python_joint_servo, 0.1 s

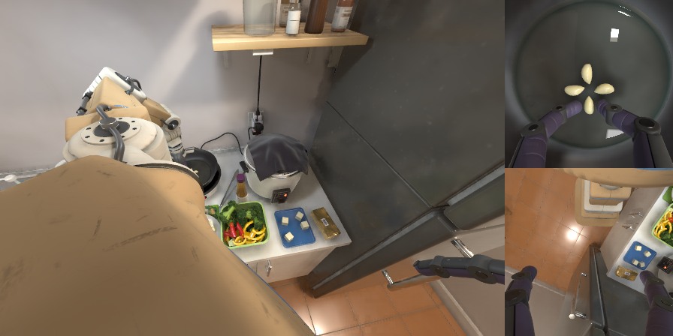R joints 156 8 -113 114 -46 54 115, 260 -84 473, 0 0 -100, 0 100 0, 126, tips 0 -74 146, 0 74 147. L joints 84 91 -140 67 -37 19 146, 120 702 79, 0 0 -100, -33 -94 0, 16, tips 0 16 146, 0 -16 146. Torso joints 694. Base. Head 54 47. Camera 59 69 703, 40 55 -73, 81 -58 0
right.servo_j([2.723, 0.135, -1.975, 1.992, -0.798, 0.938, 2.006])
right.gripper.move(0.126)
right.move_thumb(0.000, -0.074, 0.146)
right.move_index(0.000, 0.074, 0.147)
left.servo_j([1.466, 1.590, -2.441, 1.168, -0.637, 0.331, 2.552])
left.gripper.move(0.016)
left.move_thumb(0.000, 0.016, 0.146)
left.move_index(0.000, -0.016, 0.146)
torso.move(0.694)
base.move(0.000, 0.000, 0.000)
head.move(0.950, 0.819)

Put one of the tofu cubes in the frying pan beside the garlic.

right.servo_j([2.723, 0.135, -1.974, 1.993, -0.798, 0.937, 2.007])
left.servo_j([1.518, 1.651, -2.344, 1.196, -0.783, 0.277, 2.455])
left.gripper.move(0.017)
left.move_index(0.000, -0.017, 0.146)
head.move(0.949, 0.818)
